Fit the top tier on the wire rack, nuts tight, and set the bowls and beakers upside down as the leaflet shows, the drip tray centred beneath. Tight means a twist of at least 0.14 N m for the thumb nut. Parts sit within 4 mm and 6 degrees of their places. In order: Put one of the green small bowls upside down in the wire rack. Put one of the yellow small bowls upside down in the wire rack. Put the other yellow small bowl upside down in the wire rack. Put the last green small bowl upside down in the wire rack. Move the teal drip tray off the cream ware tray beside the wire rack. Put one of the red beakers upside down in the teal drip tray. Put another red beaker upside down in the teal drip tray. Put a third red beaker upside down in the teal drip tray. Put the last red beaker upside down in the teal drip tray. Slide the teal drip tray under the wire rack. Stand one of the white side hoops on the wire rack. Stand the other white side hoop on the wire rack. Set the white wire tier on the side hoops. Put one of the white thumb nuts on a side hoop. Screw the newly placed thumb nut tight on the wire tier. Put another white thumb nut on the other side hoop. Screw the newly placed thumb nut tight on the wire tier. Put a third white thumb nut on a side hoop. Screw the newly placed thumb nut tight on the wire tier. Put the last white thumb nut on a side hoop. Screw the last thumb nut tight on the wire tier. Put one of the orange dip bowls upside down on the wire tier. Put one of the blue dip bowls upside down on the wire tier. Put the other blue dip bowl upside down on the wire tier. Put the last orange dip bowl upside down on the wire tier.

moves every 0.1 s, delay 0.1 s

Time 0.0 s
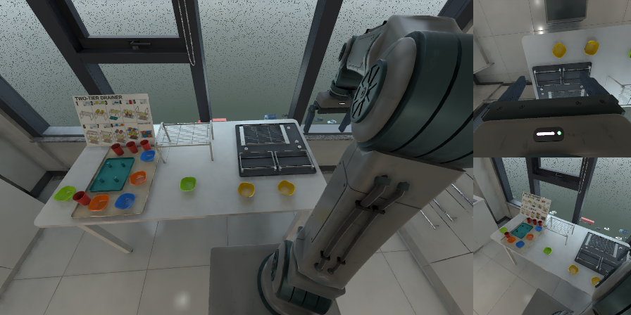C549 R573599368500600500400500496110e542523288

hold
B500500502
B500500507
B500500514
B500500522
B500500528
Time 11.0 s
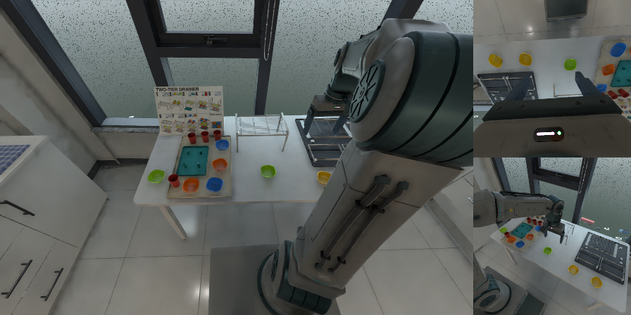C549 R571605371502600504400502497093e542523289

R482548517511503497500
R480555520514504497500
R479558521516503497500
R479558521517502498500
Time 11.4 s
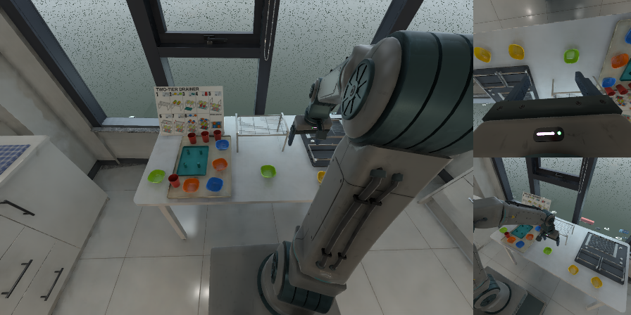C549 R562631380507596525400506503093e542524294

R478558521517500500500
R477558521517498501500
R476558519516496502500
R476557518515495503500
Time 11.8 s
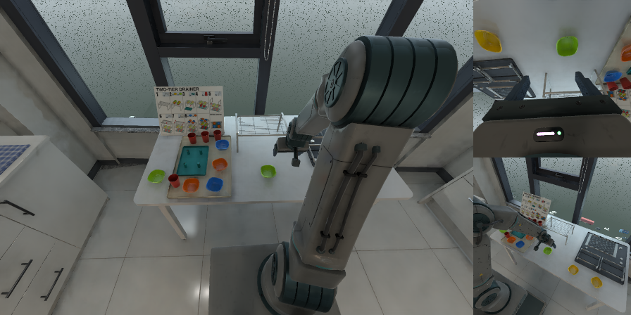C549 R552655388504588547400504501093e544530309

R479551515513495504500
R482543511510496503500
R487531507507497502500
R491521505504498502500
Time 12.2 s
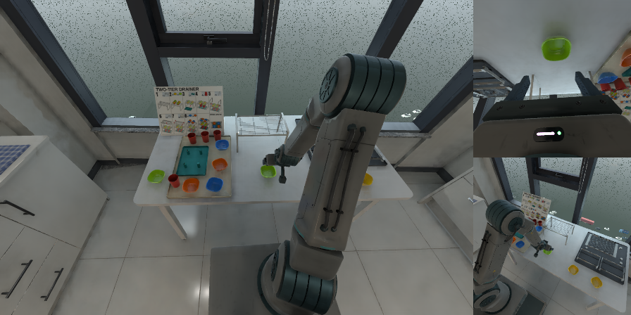C549 R545670392499582557400501496093e552541326

R497511502
hold
R499501500
hold
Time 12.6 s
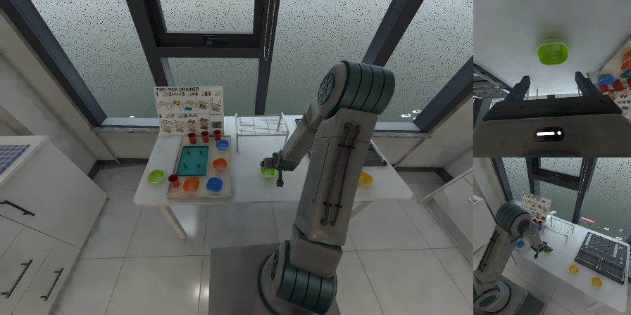C549 R544673393497581558400500495093e554543329

hold
hold
R500506500503500500500
R499515501506500500500
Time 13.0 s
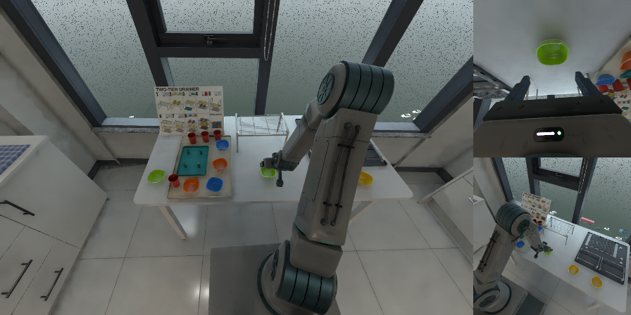C549 R544674393497580560400500495093e554544331

R498525501508500500500e505526526
R498530501510500501500e506534532
R498530503509500501500e507535530
R499526505505500500500e508531523
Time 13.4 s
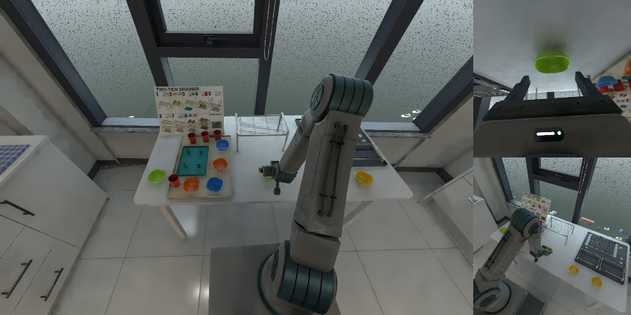C549 R543685394496572569400499495093e557557342

R499521506e504524517
R500517505501500500500e500518513
R500510503e500510507
Re501503502
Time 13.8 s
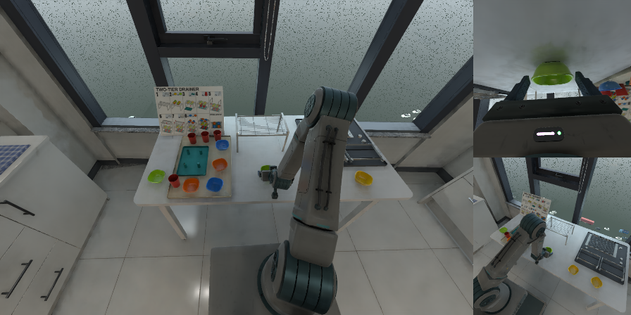C549 R543693396496571571400500495093e558565348

hold
hold
R500500500500500500497
R500500500500500500496
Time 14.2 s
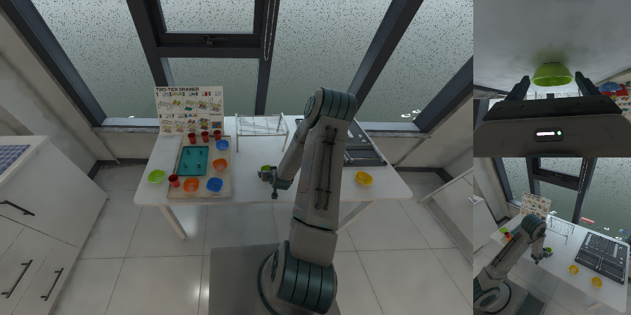C549 R543693396496571571400500495089e558565348

R500500500500500500497
hold
R500500500500500500497
hold
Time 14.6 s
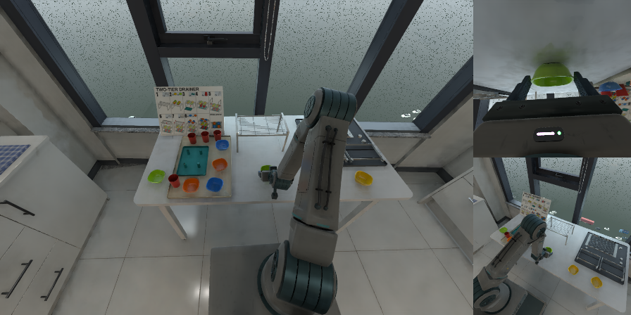C549 R543693396496571571400500495084e558565348

R500500500500500500497
hold
R500500500500500500497
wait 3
R500493500
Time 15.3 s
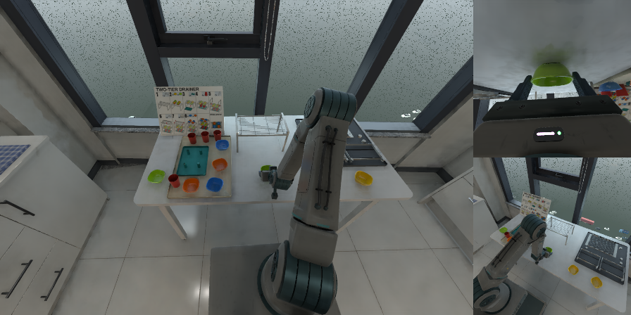C549 R543693396496571571400500495081e558565348

R500485500500499499500
R500481501501494495500
R500481503501487489500
R500483507503479482500
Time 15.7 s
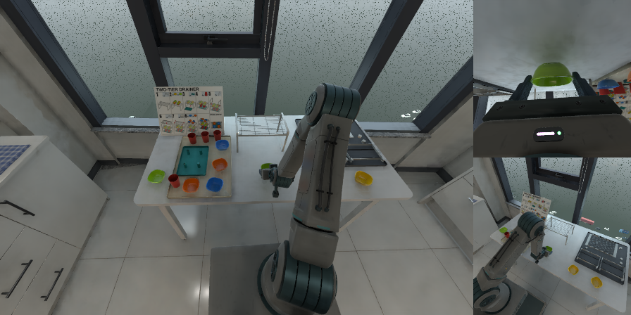C549 R543686396495570571401508486081e555559344

R500485509504474478500
R499489511504471475500
R499491512505470474500
R499492512506471474500
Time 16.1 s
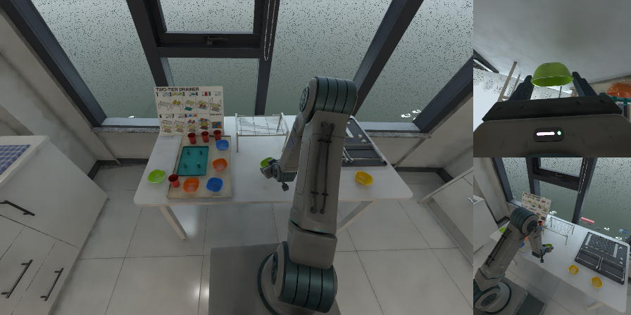C549 R543681400491569572419537454081e548555342

R500493512507471474500
R499495513507471474500
R499497513507472474500
R498498513508473473500e485506505
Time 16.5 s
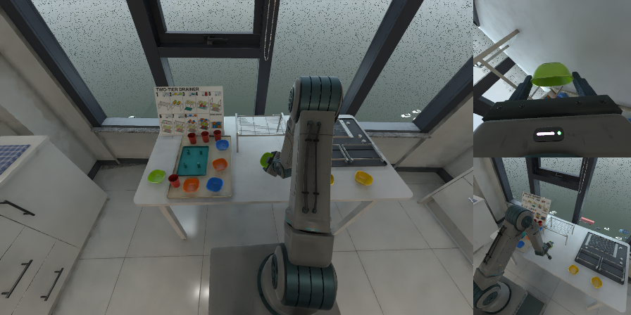C549 R542678406484566574472568433081e541556344

R498499512509473472500e483507506
R499500513509474472500
R498501514509474472500
R499502514510476471500
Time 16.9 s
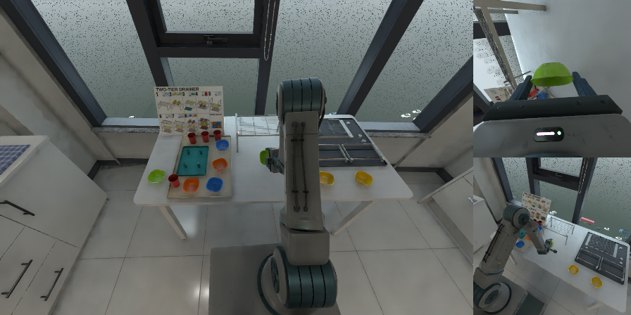C549 R542678411482563575521577440081e533559347

R499503514511477469500
R499504514511478468500
R499505515511479468500
R499507516510482467500
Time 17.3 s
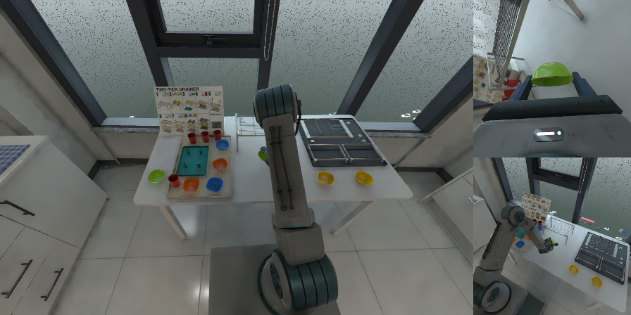C549 R541680418484559579576559471081e520567350

R499508516510484466500
R499508515509486467500
R501509514508489470500
R500508512506492476500
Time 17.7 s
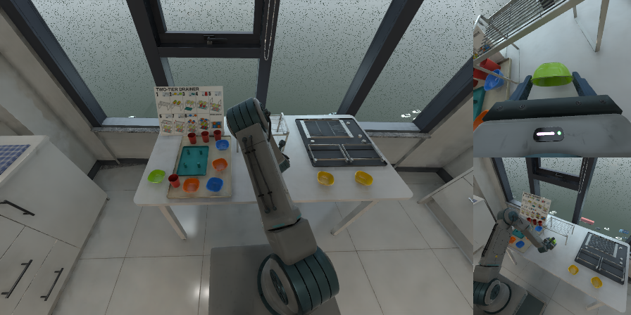C549 R541683425494553584598518495081e502580352

R500507508504495482500
R501507504503498490500
R501509501501499496500
R501509499499500499500
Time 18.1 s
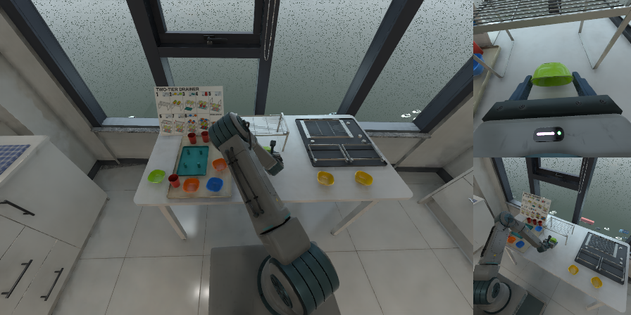C549 R542687427499551586600501501081e495588352

R501507497497500500500
R500507493493500500500
R500509490489500500500
R500511490486500500500
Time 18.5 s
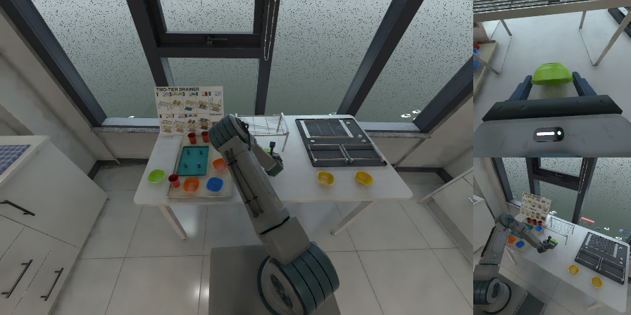C549 R542690425499558581600500501081e496586352

R501510491486500500500
R500511492487500500500e515485501
R500512493487500500500
R500509495489500500500
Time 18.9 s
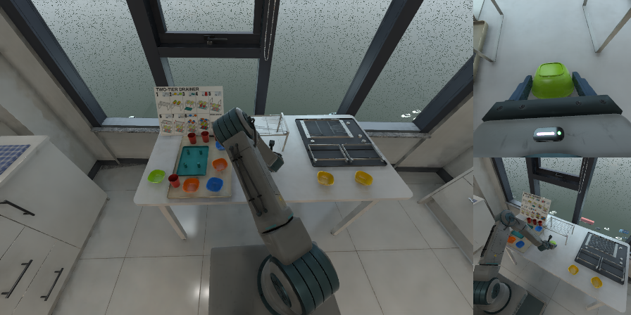C549 R542694422499571570600501501081e502581352

R501507497492500499500
R500504499495500500500
R500501500498500500500
R500500500
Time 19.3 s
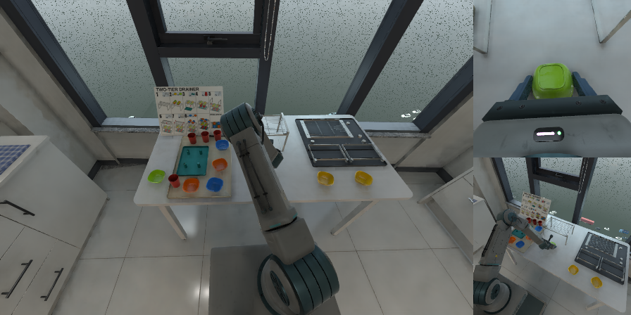C549 R542697421499578563600501501081e505579353

hold
R500499500
R500493500
R500484500
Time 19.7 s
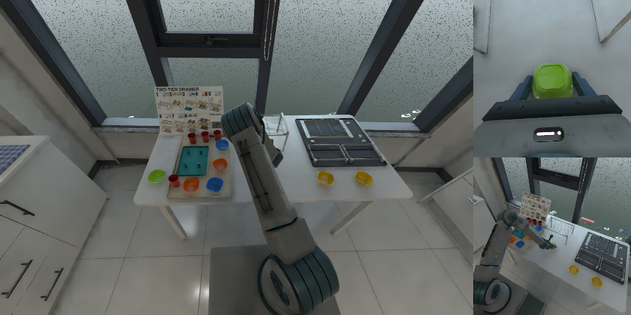C549 R542696420499578562600500501081e505578352

R499472500501500500500
R497462500502500500500
R492451499504501500500
R488444501505501500500
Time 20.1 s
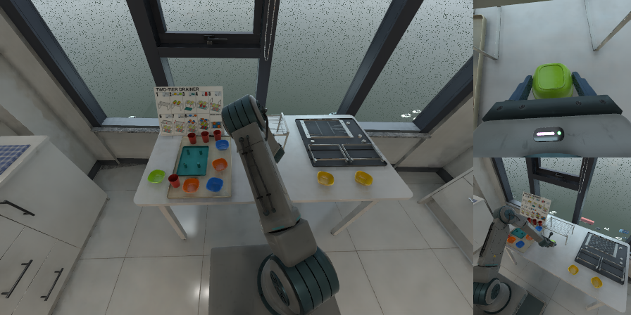C549 R541683420499577564600500501081e506565345

R484442508506500500500
R482444518506500500500
R479452532506500500500
R477463544506500500500
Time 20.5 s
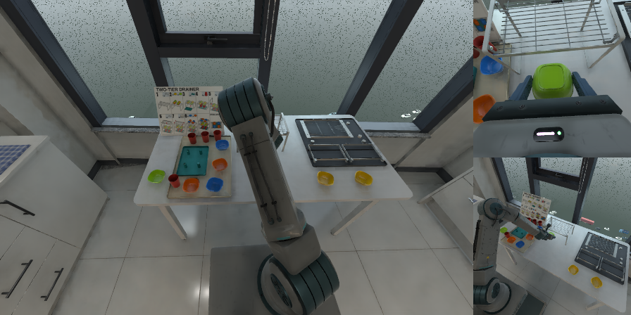C549 R534659425499571571600500500081e506552334

R479477553506500500500
R482488558505500500500
R486498560504500500500
R489504558503500501500
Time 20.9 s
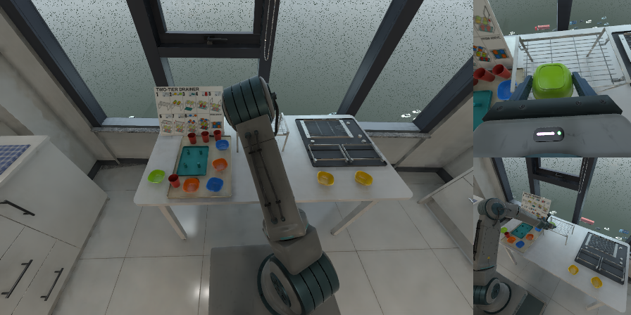C549 R524651452500565576600500501081e510558341

R492508551503500501500
R496508541
R497509528502499500500
R500506518
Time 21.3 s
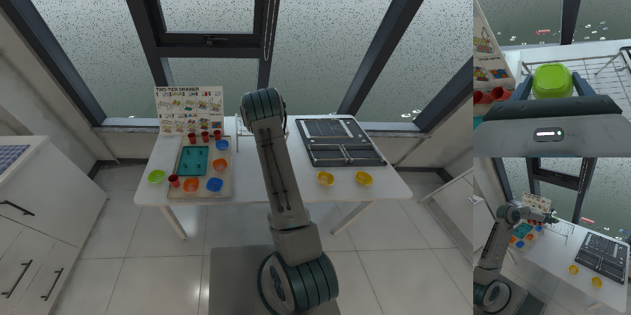C549 R522654469499563578600500501081e520569351

R499505509
hold
hold
hold
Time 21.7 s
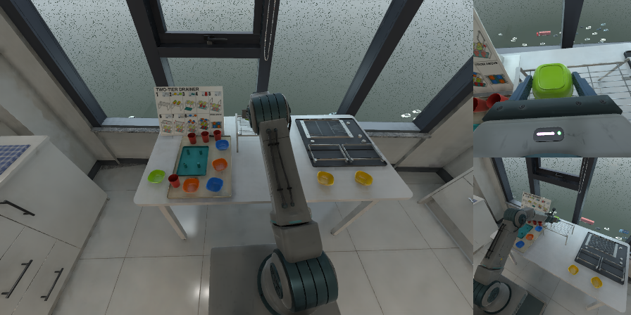C549 R522655472499562578600500501081e522571353

R500500500
hold
R500501500
R499507502
R497513504499500500500
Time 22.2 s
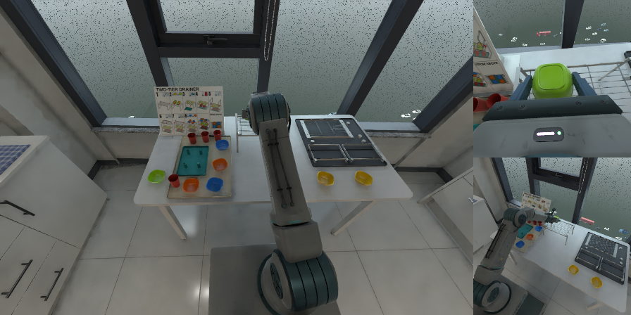C549 R521656472499562578600500502081e521572354

R497516505
R499514504
R498512502
R499509501
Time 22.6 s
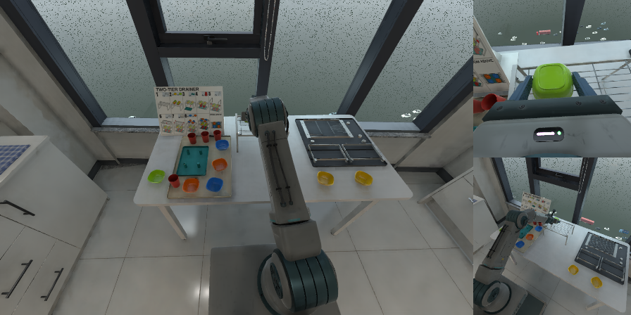C549 R520662474499563577600500502081e521577356

R500505500500500499500
hold
R500501500
hold
